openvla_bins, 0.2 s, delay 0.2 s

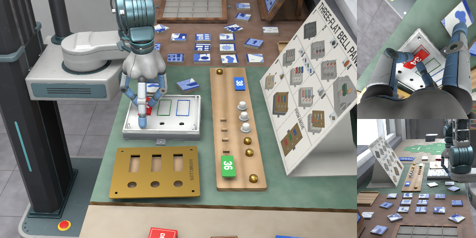R -87 -49 1211, 3 80 60, 100 1 -6, 16, tips 0 -23 156, 109 0 150, 0 11 158, -98 0 156. Base. Camera 725, -3 -80 -59

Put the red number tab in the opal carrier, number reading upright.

128 129 128 128 128 128 2 128 128 128 128 128 128 128 128 128 128 128 128 128 128 128
